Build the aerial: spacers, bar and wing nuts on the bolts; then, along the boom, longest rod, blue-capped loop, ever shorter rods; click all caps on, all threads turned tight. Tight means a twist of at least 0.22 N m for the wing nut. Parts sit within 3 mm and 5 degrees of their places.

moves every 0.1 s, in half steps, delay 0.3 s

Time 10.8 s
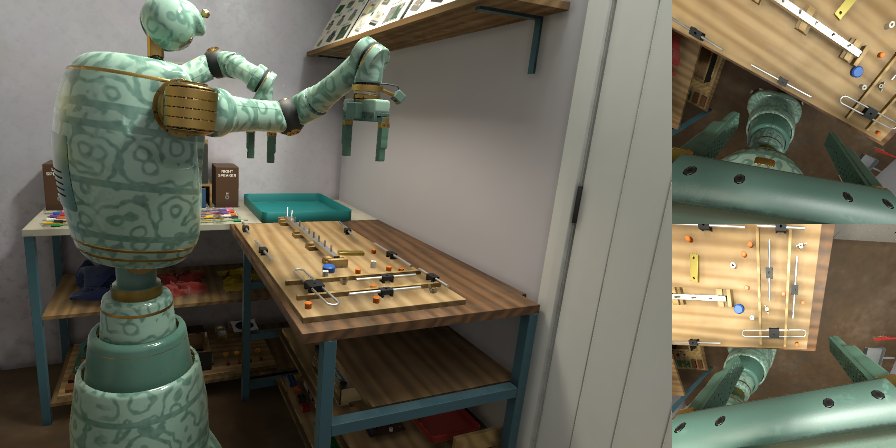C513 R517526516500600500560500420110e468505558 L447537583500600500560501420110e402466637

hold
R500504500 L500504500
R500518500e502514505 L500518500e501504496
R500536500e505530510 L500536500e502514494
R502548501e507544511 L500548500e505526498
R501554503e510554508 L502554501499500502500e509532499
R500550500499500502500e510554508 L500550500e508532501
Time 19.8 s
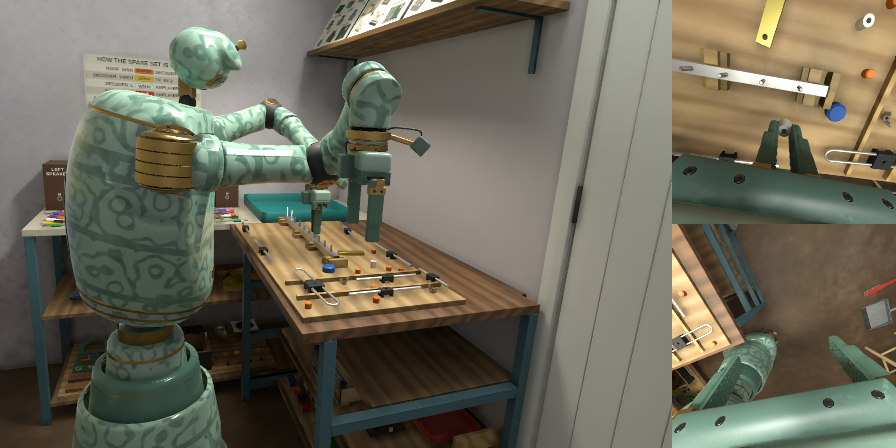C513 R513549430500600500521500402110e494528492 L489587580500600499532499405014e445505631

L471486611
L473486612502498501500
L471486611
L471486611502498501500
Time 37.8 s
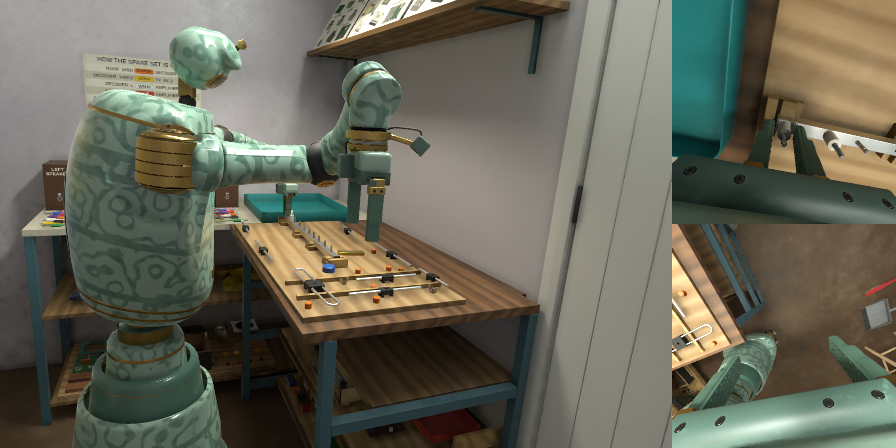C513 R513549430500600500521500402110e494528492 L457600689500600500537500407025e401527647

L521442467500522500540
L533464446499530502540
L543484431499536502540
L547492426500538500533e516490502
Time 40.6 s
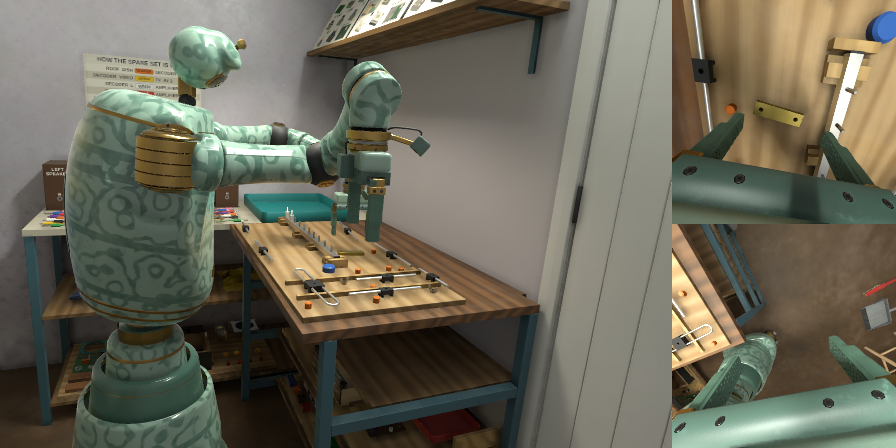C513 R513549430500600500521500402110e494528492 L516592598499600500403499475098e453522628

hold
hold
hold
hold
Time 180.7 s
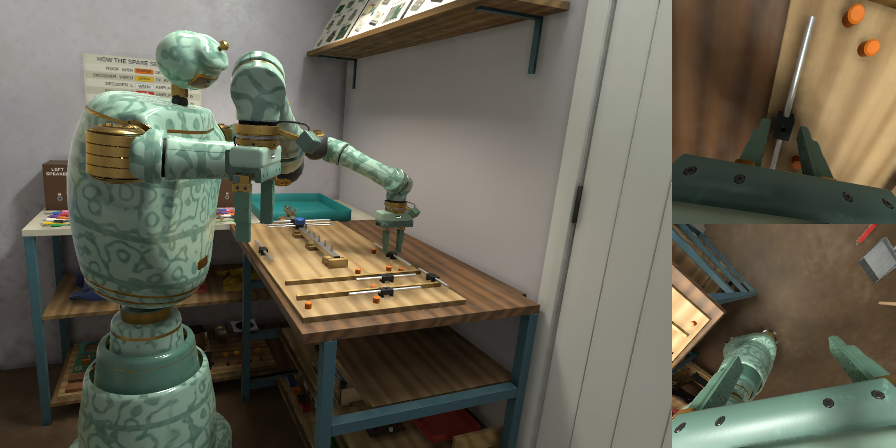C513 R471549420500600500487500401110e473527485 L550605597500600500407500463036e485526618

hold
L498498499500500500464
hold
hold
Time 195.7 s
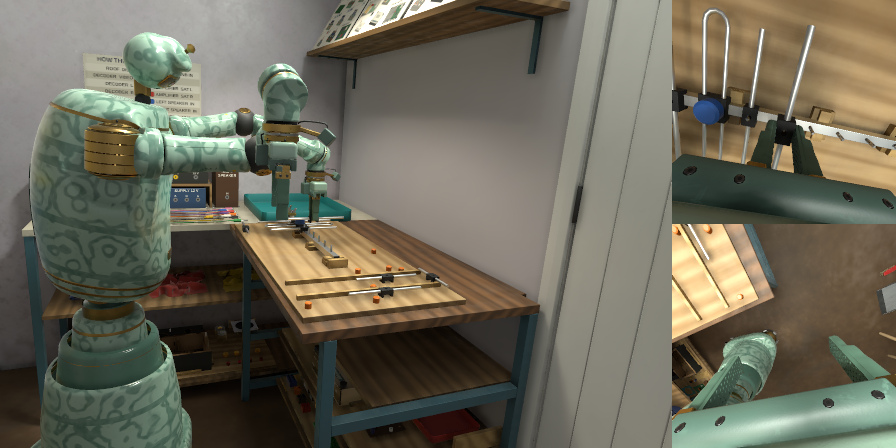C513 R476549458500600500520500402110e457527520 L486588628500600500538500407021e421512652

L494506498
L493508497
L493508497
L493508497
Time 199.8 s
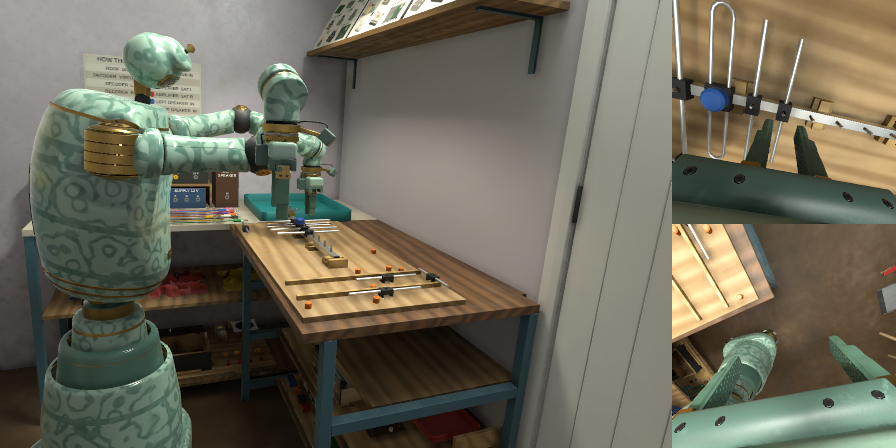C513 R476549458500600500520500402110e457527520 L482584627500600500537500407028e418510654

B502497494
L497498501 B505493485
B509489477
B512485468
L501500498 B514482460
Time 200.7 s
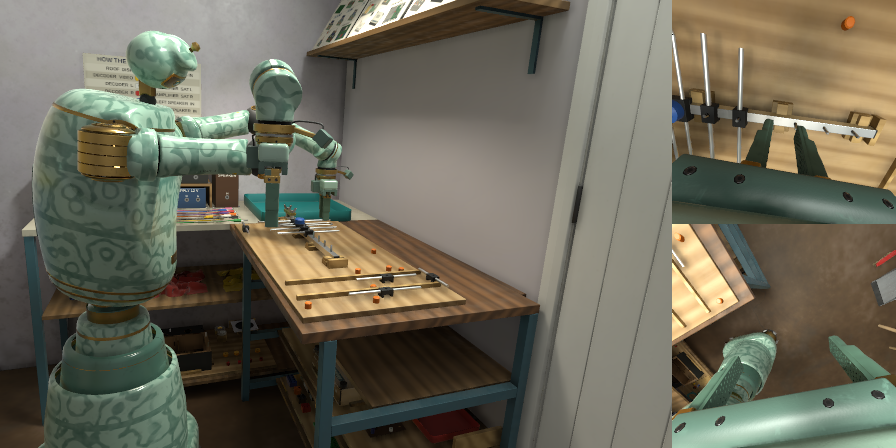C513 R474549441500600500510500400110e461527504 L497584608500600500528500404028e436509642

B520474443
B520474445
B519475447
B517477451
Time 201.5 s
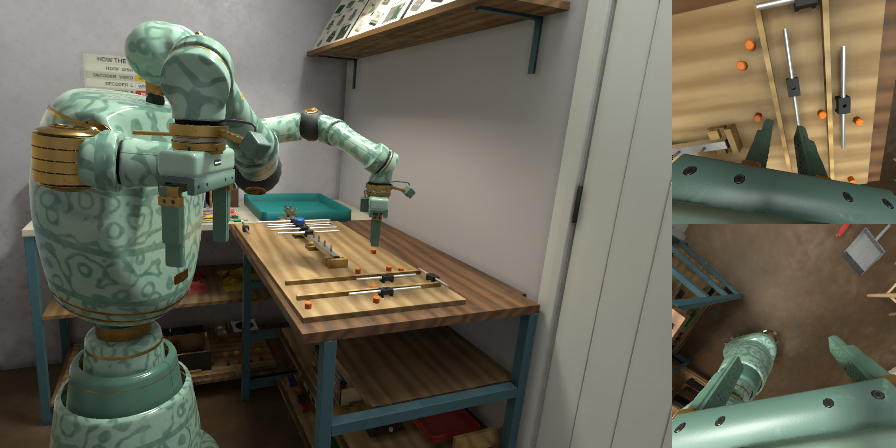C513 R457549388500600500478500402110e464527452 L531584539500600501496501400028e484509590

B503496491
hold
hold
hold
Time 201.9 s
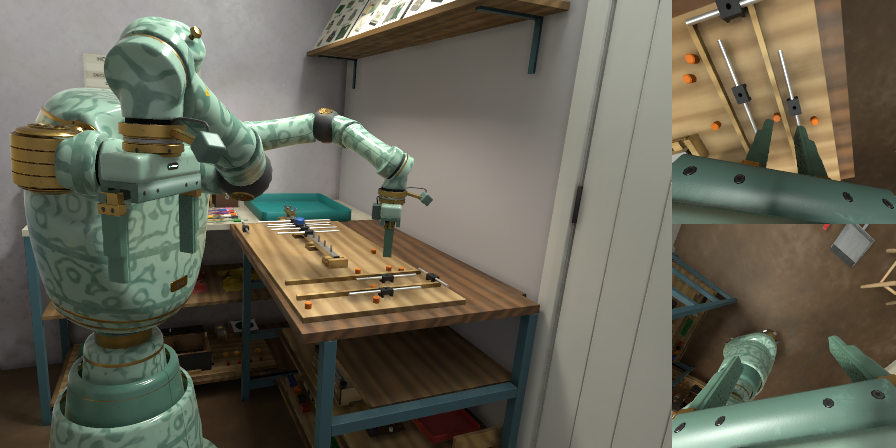C513 R449549375500600500470500405110e462527438 L536584519500600501488501401028e494509574

hold
hold
hold
L506514500500480500500
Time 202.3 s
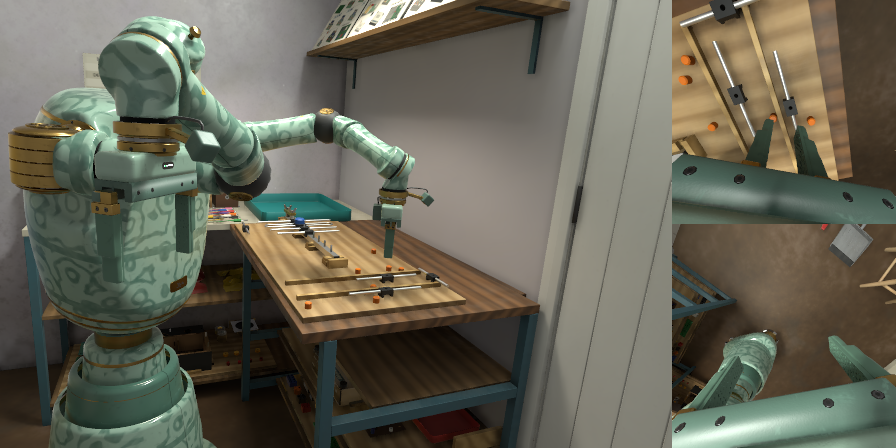C513 R449549375500600500469500405110e462527438 L537584519500600501487501401028e494509573

L515532499500460500508
L520544499498446499500
L522546498498442499500
L520538499498452499500e510530485
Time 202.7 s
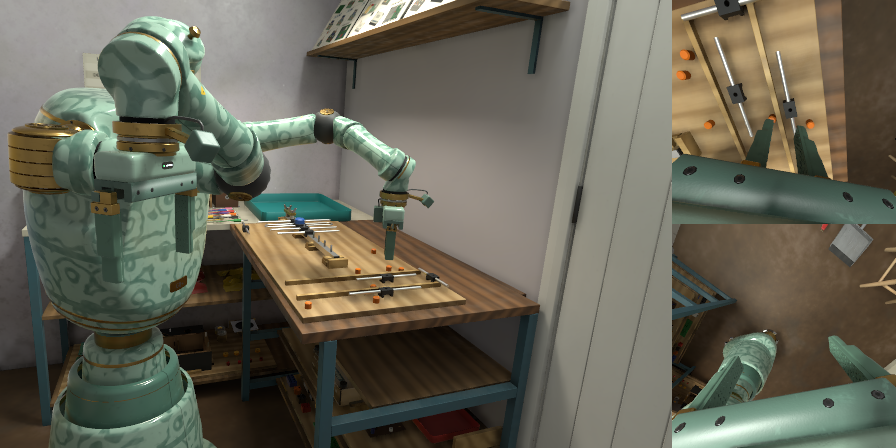C513 R449549375500600500469500405110e462527438 L538586519500600501497501400028e494510573

L513530499501468498500e505526491
L506516500501484498500
L503504499
hold
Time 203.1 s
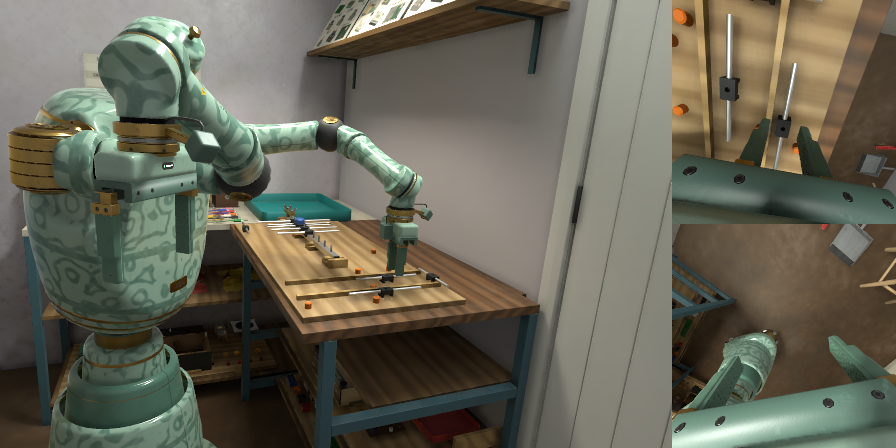C513 R449549375500600500469500405110e462527438 L542595518499600500534500406036e497515569

hold
L486504497
L476512491
L470524489
L474532490
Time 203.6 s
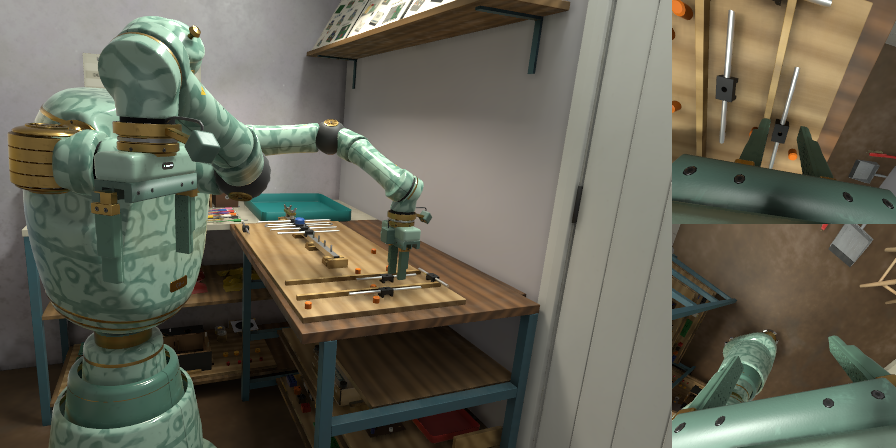C513 R449549375500600500469500405110e462527438 L543597518500600500538500408036e497516568

L485530494
L493524497499500502500
L498514499
L500506500
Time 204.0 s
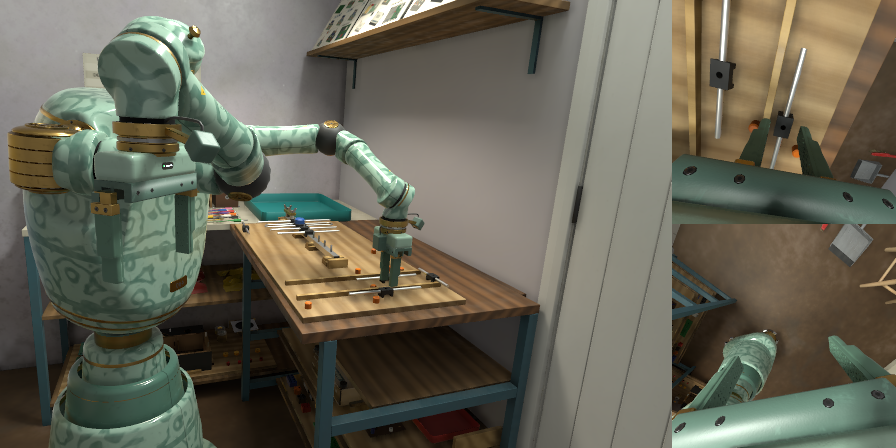C513 R449549375500600500469500405110e462527438 L538601516500600500538500408036e497518568

hold
hold
L498500499500500500464
hold
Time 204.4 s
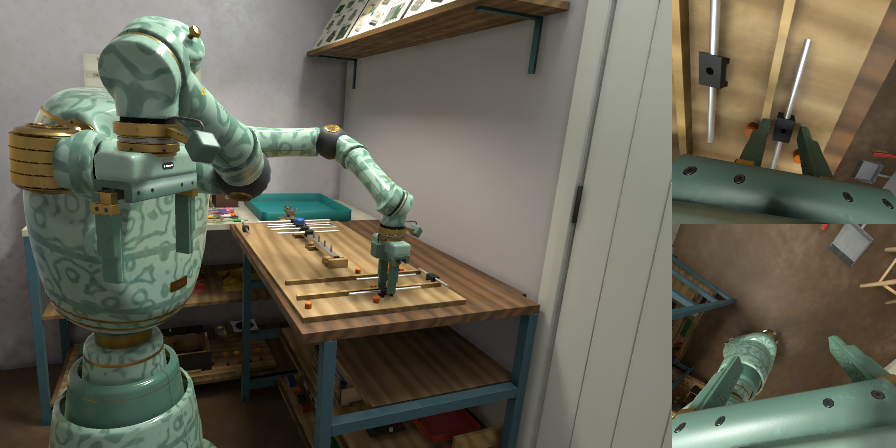C513 R449549375500600500469500405110e462527438 L537605516499600500538500408036e497520568

hold
hold
hold
hold
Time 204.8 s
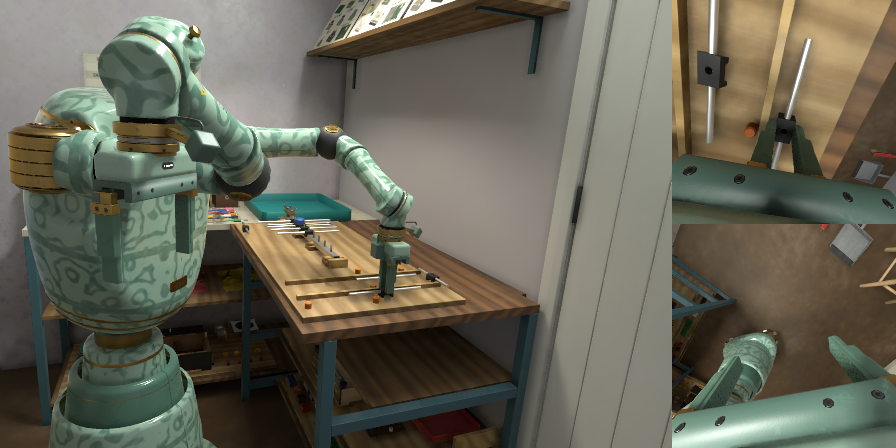C513 R449549375500600500469500405110e462527438 L537606516499600500538500408021e497520568

L499480502
L498458506
L490438520
L481430538
L469446565
L458468589
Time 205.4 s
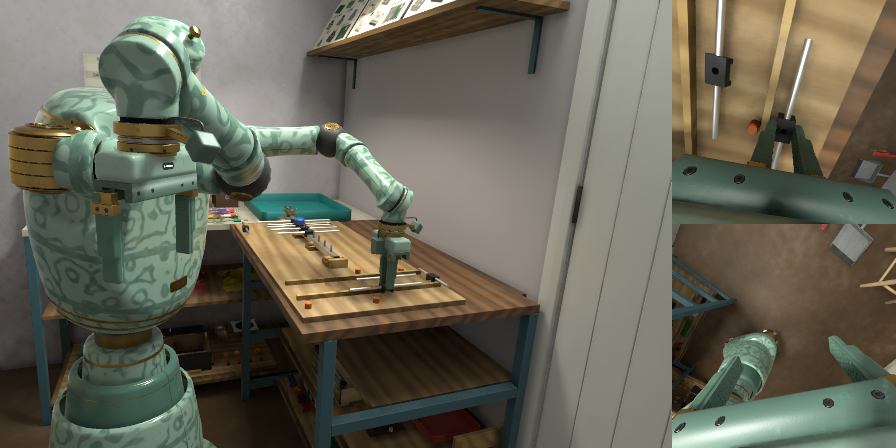C513 R449549375500600500469500405110e462527438 L537603516500600500538500408021e497518569

L453482600500500500500e451506601
L455486601e443514600
L455488603
L453488602
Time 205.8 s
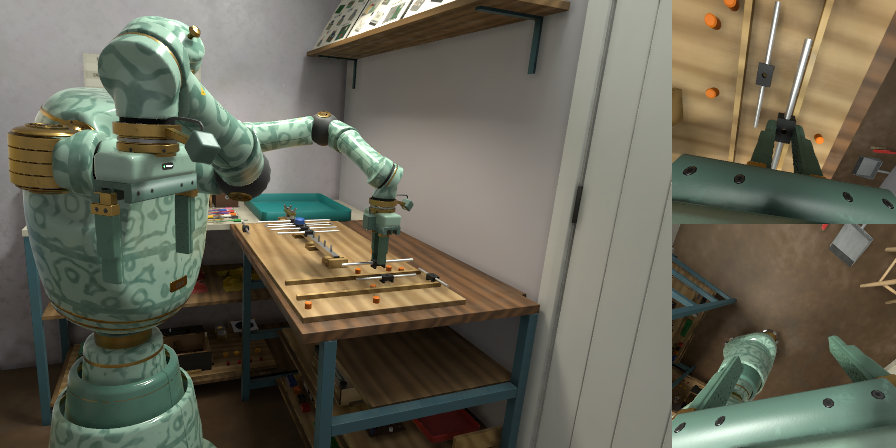C513 R449549375500600500469500405110e462527438 L531590529500600500538500408021e490511584

L453488602e421534583
L453488602
L453490602
L453490602
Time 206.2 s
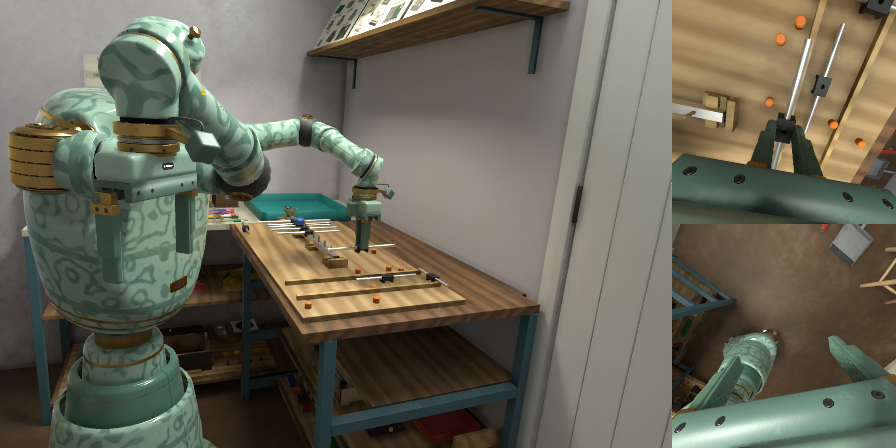C513 R449549375500600500469500405110e462527438 L521588550501600499538499407021e476515605

L453488602
L453488602504500501500
L452492604
L453496602502500501500
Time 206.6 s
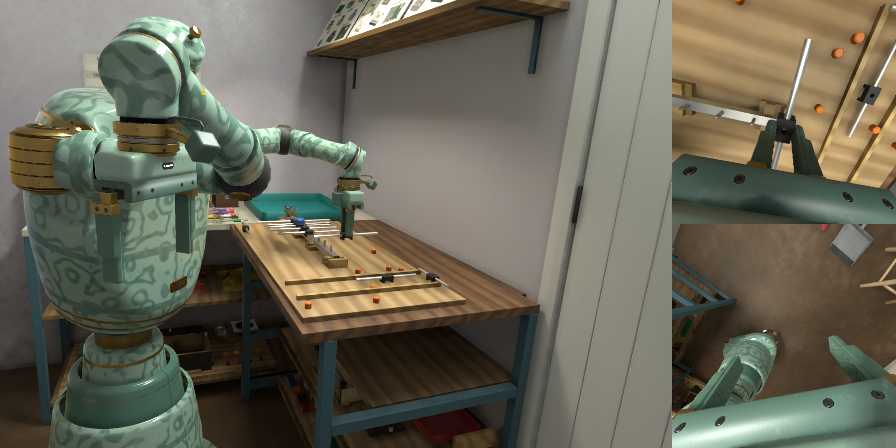C513 R449549375500600500469500405110e462527438 L512586569501600499538499407021e456524620

L453502600
L455508596e426542504
L460514583
L467516569
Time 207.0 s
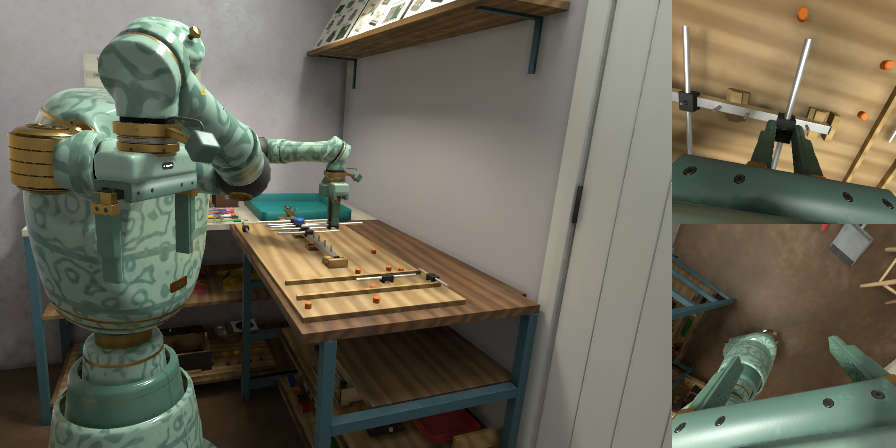C513 R449549375500600500469500405110e462527438 L502583591501600499538499407021e436535627

L476514553
L481510538
L490506520
hold
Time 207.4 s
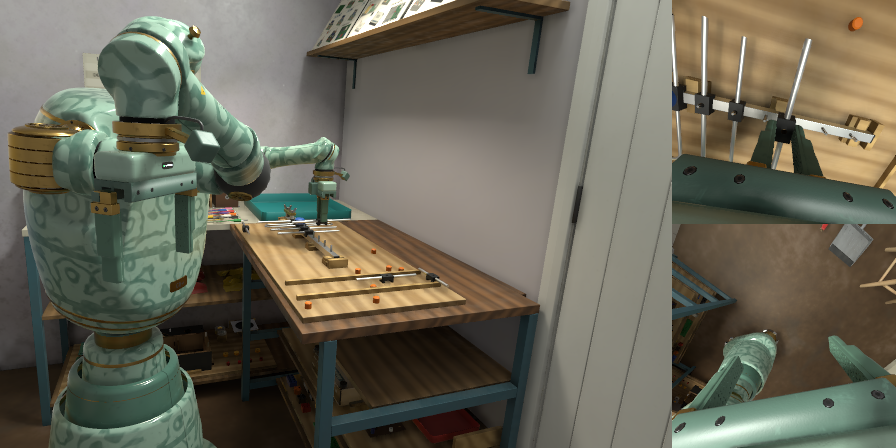C513 R449549375500600500469500405110e462527438 L492586611501600499537499407021e422542627

hold
L498498499
hold
L496502499e501506498
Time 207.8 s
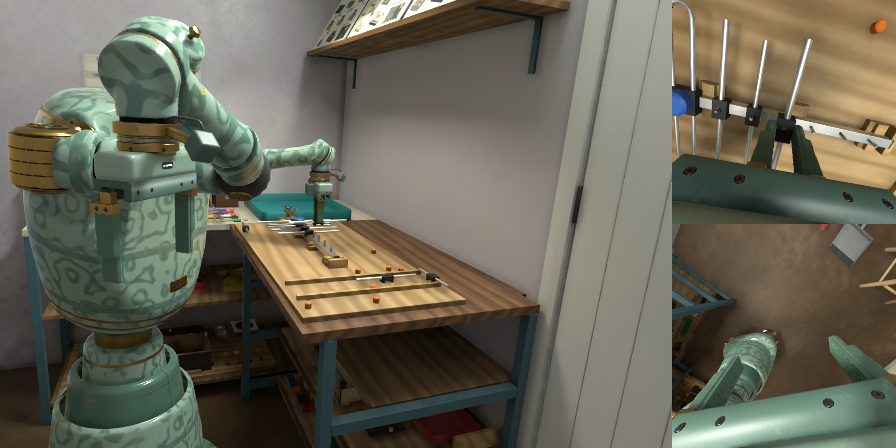C513 R449549375500600500469500405110e462527438 L490588616500600500538500407021e419543627

L494506498e499508497
L494508498e494508498
L495508496e496506499
L495506496e496504499
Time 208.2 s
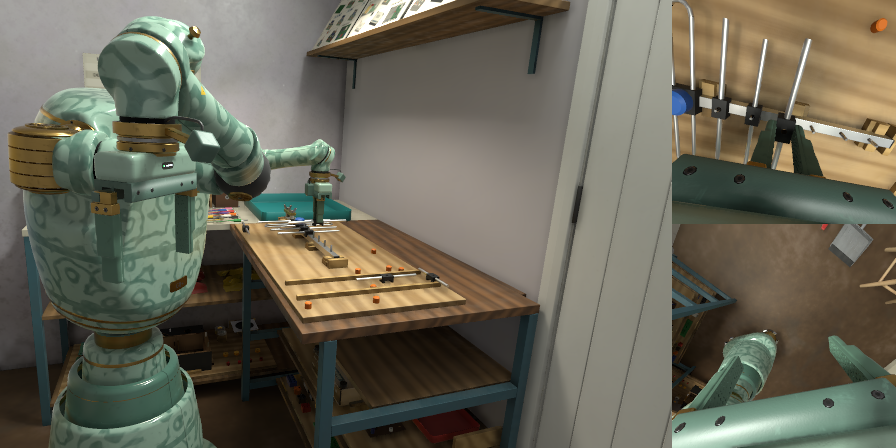C513 R449549375500600500469500405110e462527438 L490588616500600500538500407021e419544627

L493506497e496502499
L493508497e496502499
L493508497499502502500e496506499
L494508498
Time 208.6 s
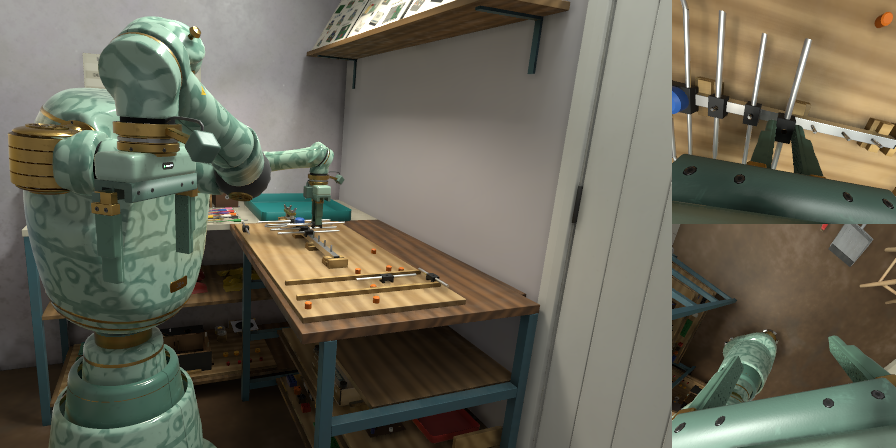C513 R449549375500600500469500405110e462527438 L489590615500600500538500407021e418545626

L494508498
L494508498
L496508499
L498508499
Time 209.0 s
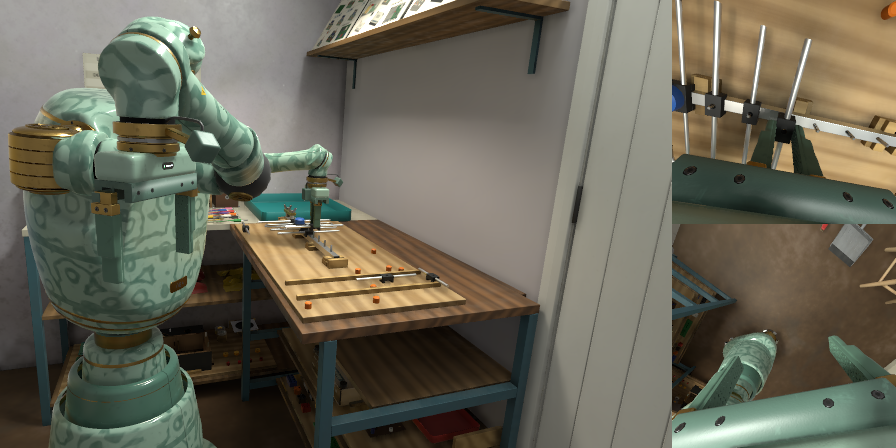C513 R449549375500600500469500405110e462527438 L487592615499600499537500407021e417546626

L498510499
L500510500
L500508500
L498508499
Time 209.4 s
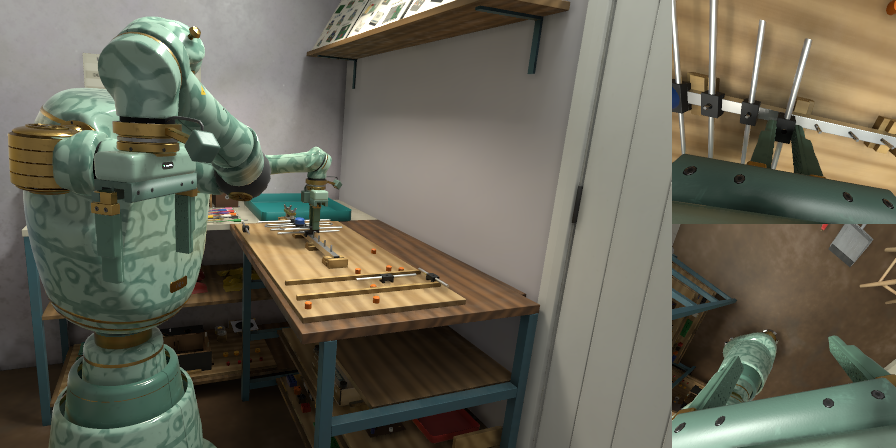C513 R449549375500600500469500405110e462527438 L487594614499600499537500407021e416547626

L498510499
L498510499e500514496
L498510499e500514496
L498510499e499506497
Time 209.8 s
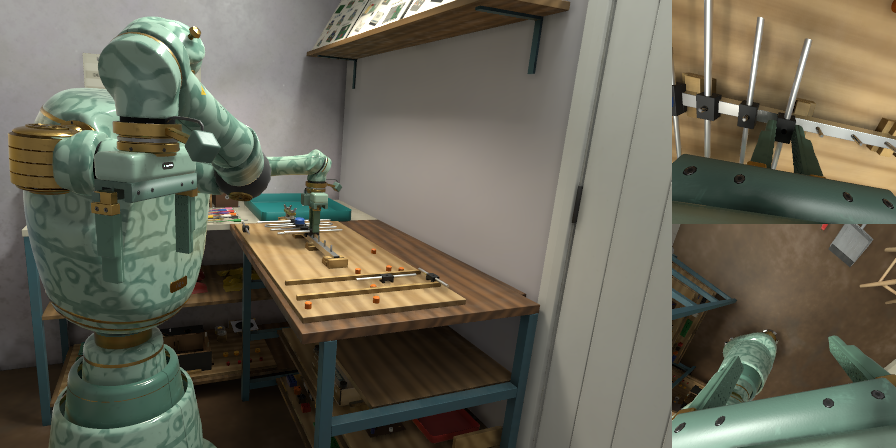C513 R449549375500600500469500405110e462527438 L487596614500600499537500407021e416548626

L498510499
L497510501
L497508501
L498506499
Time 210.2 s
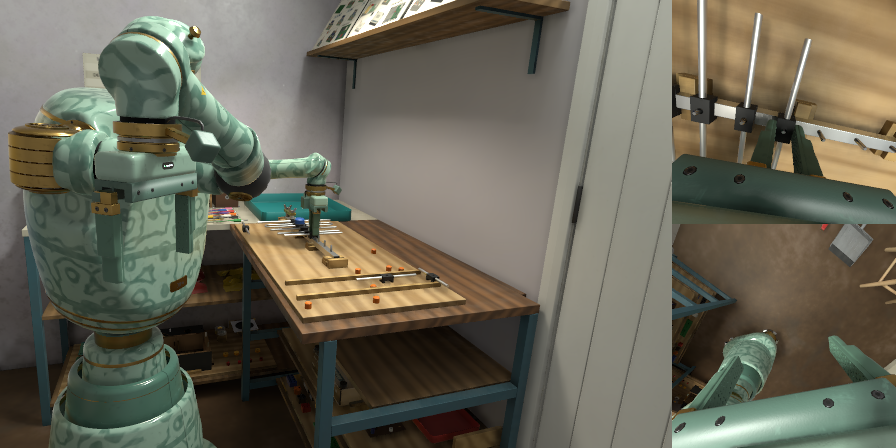C513 R449549375500600500469500405110e462527438 L487598614500600499537500407021e416550625

hold
hold
hold
L500502500
hold
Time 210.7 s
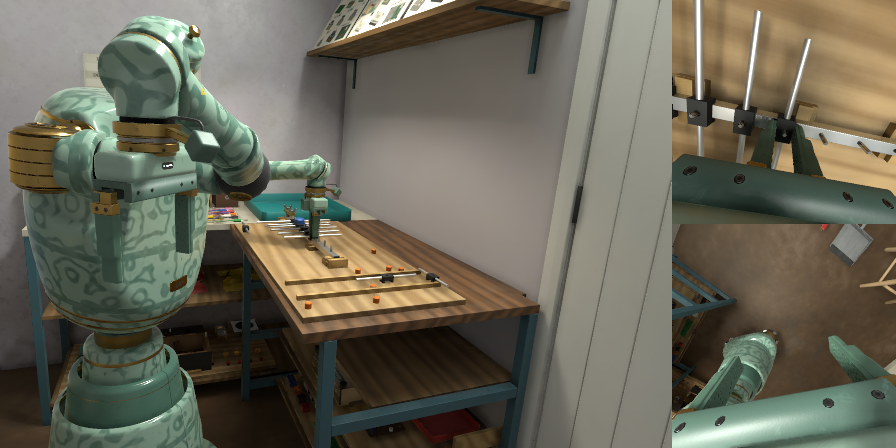C513 R449549375500600500469500405110e462527438 L487600614500600500537500407021e416550625

hold
hold
L500502500500500500510
L500502500500500500507
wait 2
L498490499
L499474497
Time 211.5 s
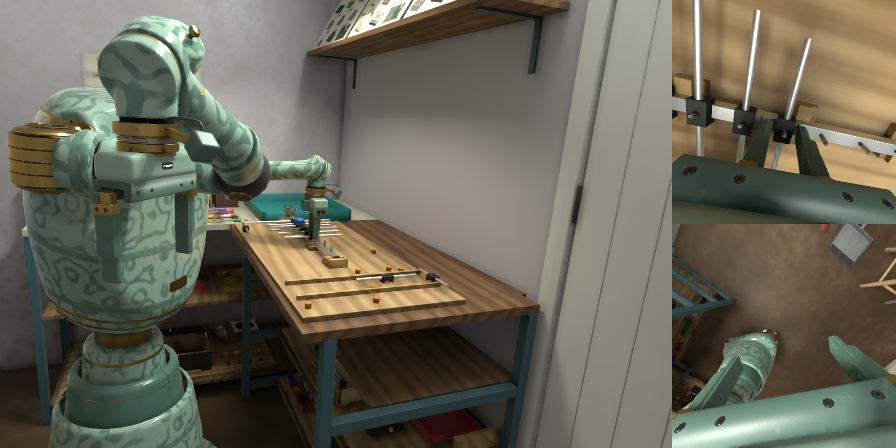C513 R449549375500600500469500405110e462527438 L487600614499600499537500407031e416550625

L507460488500500500504
L522454470e535472509
L540458451e552470509
L555472435e573462506
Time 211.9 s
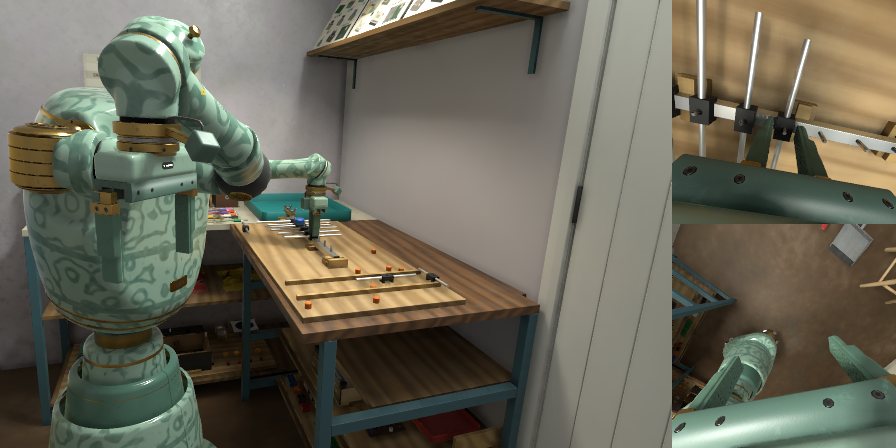C513 R449549375500600500469500405110e462527438 L487598614499600499537500407028e416549625

L561482423e587454501
L565486420e592448494
L565486420
L565486420499500497500
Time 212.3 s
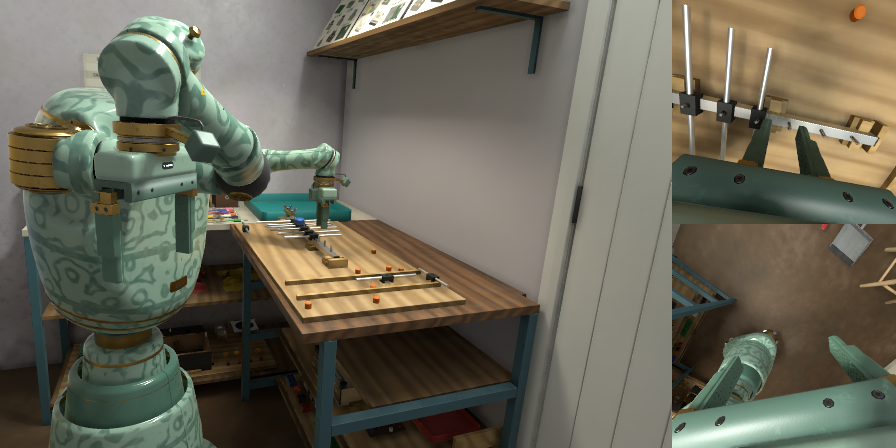C513 R449549375500600500469500405110e462527438 L493590607499600500537500407032e427542627

L565488418
L565488418
L565488420
L565488420
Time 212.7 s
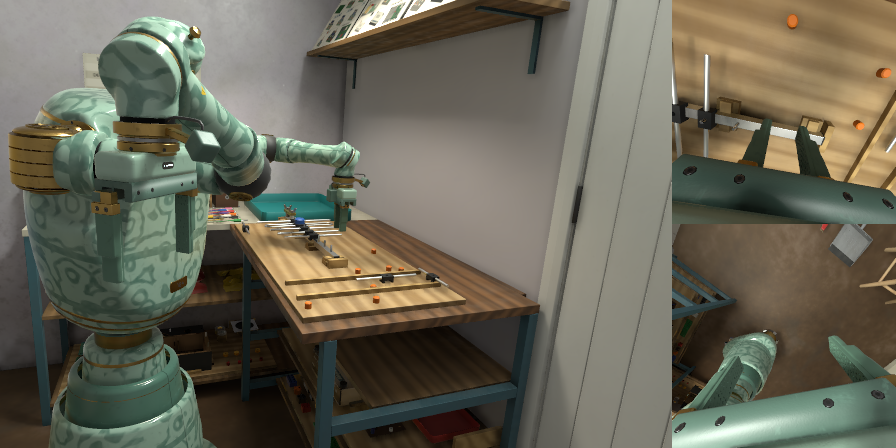C513 R449549375500600500469500405110e462527438 L509587587499600500537501407032e448529624

L567492420
L567504420
L564516422
L560528427
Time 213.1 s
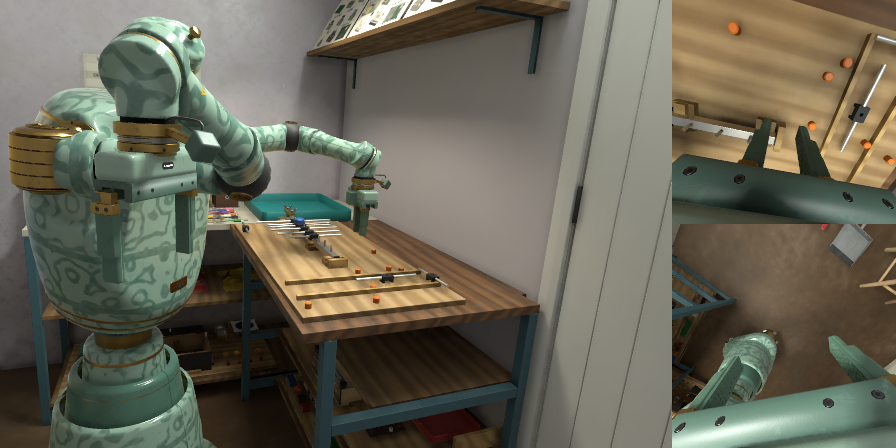C513 R449549375500600500469500405110e462527438 L522585572499600501537501407032e467519613

L552536436
L543540448
L532536461
L523528472e520508465
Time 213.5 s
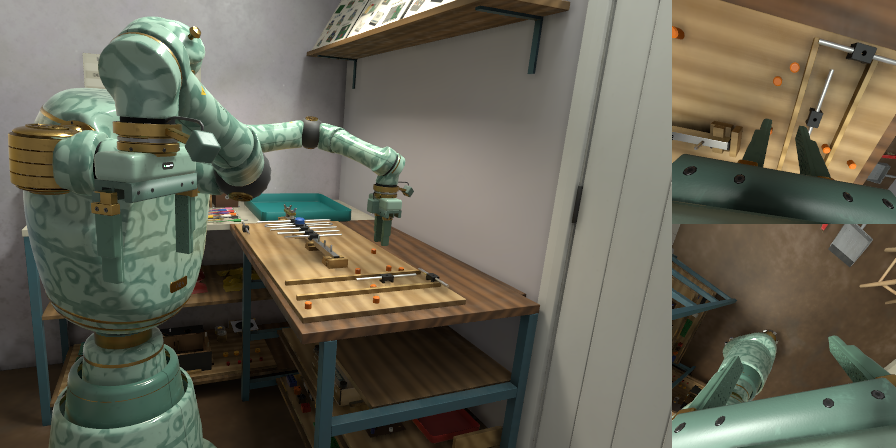C513 R449549375500600500469500405110e462527438 L537588553499600501537501407032e483516597

L515518482
L507508492
hold
hold
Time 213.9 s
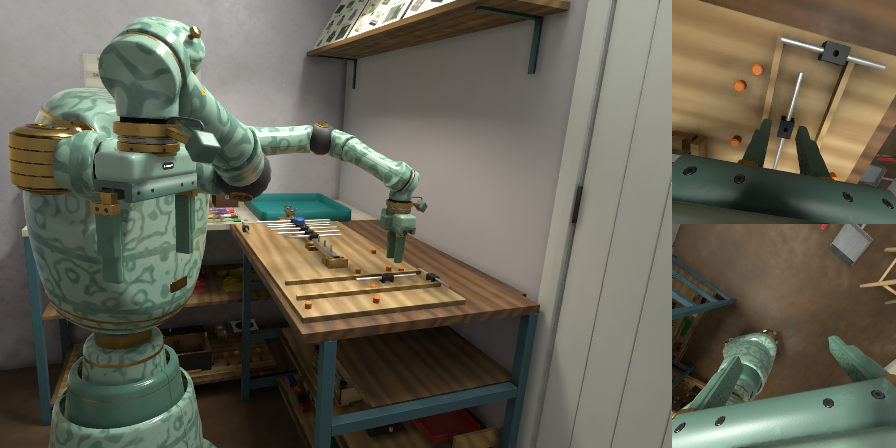C513 R449549375500600500469500405110e462527438 L544595545499600500537501407032e491519586

L486506497
L476516491500498500500
L472526489
L475534493500498500500
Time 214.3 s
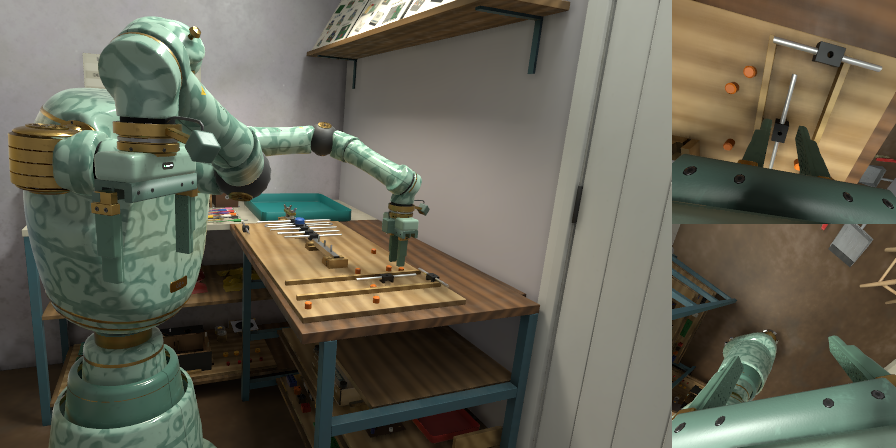C513 R449549375500600500469500405110e462527438 L546597543500600500537500407032e491519585

L484534496
L494528500
L498516499
L500508500
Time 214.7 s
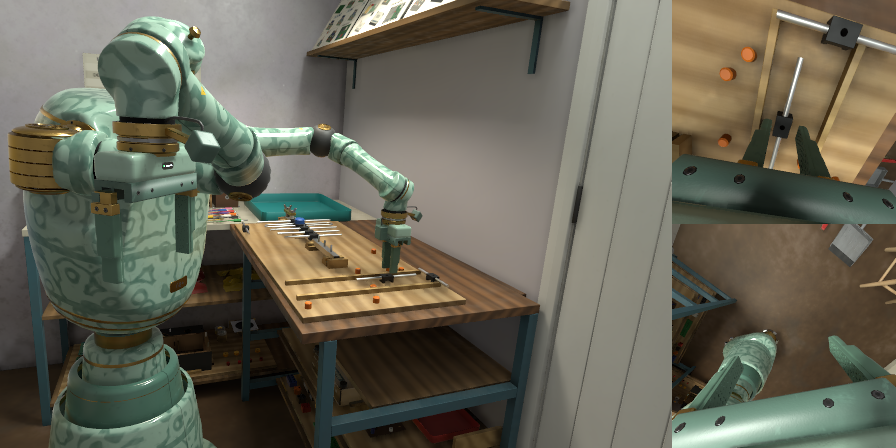C513 R449549375500600500469500405110e462527438 L541602541500600500538500408032e491521586

L500502500
hold
L498498499500500500468
hold
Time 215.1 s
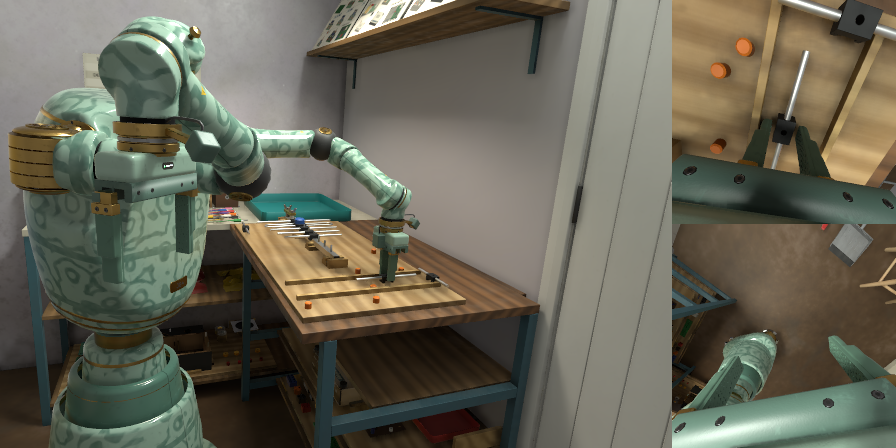C513 R449549375500600500469500405110e462527438 L540606541500600500539500408032e491523585

hold
hold
hold
hold
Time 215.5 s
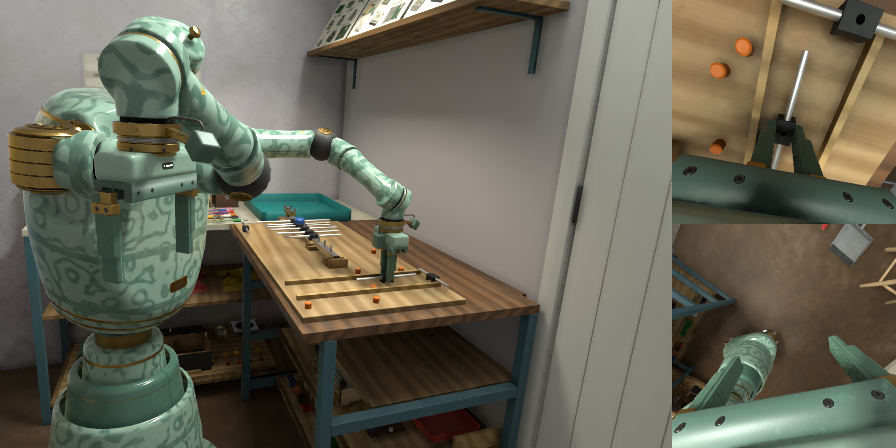C513 R449549375500600500469500405110e462527438 L540607541500600500539500408021e491523585

L499482502
L497462503
L487446517
L476440534
L462448554
L450464571
